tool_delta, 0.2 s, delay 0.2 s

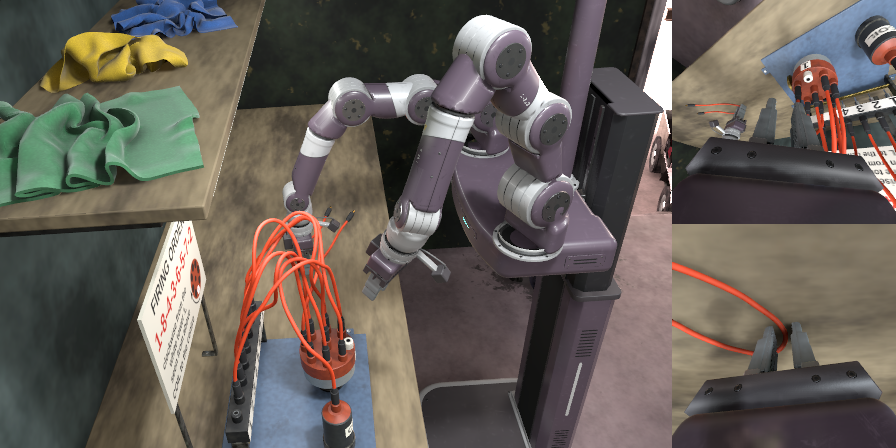R -144 999 1197, 0 100 0, 19 0 -98, 24. L 31 758 838, -31 92 24, -63 -1 -78, 24. Base. Camera 1831, -3 58 81, 100 6 0

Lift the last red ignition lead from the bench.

R500500501500500499476 L500500500500500500500 B500500500
